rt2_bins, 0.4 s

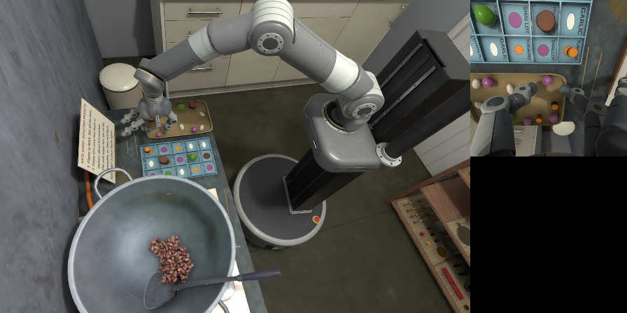R 701 -116 64, 1 0 -100, 99 11 1, 42, tips 0 -34 176, 30 125 157, 0 32 178, -30 125 157. Base. Camera 615 505 950, -21 -47 -86, -98 11 18

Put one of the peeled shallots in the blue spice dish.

0 127 127 122 128 128 131 187 128 130 128 128 128 128 128 126 128 128 128 128 128 128 128
